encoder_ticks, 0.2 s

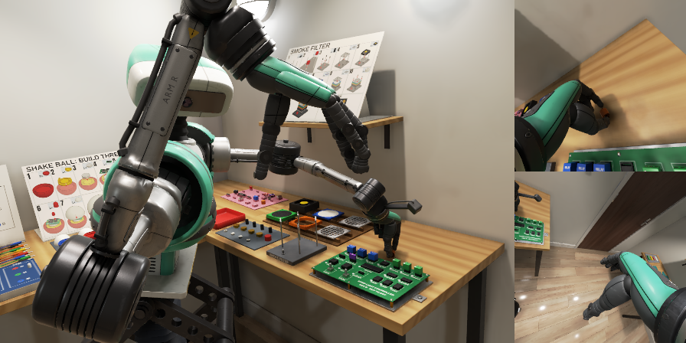R joints -21 80 95 117 99 -115 18, 299 -434 384, 0 -1 -100, 100 0 0, 96, tips 15 -12 123, 21 106 124, 4 106 125, -13 107 122, -28 104 102. L joints 93 13 -97 77 48 -98 115, 604 62 21, 4 5 -100, -64 -76 -7, 12, tips 15 -27 125, 15 -66 126, 7 -43 72, -10 -40 65, -21 -39 59. Torso joints 195. Base. Camera 216 -901 486, 4 98 -21, 99 -6 -9
1809,2958,3132,3378,3170,738,2254,96,15,-12,123,21,106,124,4,106,125,-13,107,122,-28,104,102,3108,2200,949,2924,2590,931,3357,12,15,-27,125,15,-66,126,7,-43,72,-10,-40,65,-21,-39,59,195,0,0,2048

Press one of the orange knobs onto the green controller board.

1809,2957,3132,3378,3170,738,2254,96,15,-12,123,21,106,124,4,106,125,-13,107,122,-28,104,102,3116,2203,958,2932,2594,920,3352,15,15,-26,125,15,-68,126,7,-43,73,-10,-40,66,-21,-39,59,195,0,0,2048
